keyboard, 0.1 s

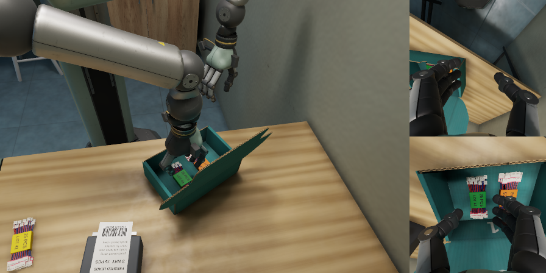R -8 630 409, 0 100 -1, 78 0 63, 53, tips 0 -36 145, 23 35 147, 0 34 146, -23 35 147. L 90 562 645, -2 98 -19, 77 14 62, 60, tips 0 40 145, 23 -38 146, 0 -38 147, -23 -38 146. Base. Camera 1515, 7 77 63, 100 -9 0

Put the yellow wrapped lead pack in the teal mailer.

R> a10 r10 s2
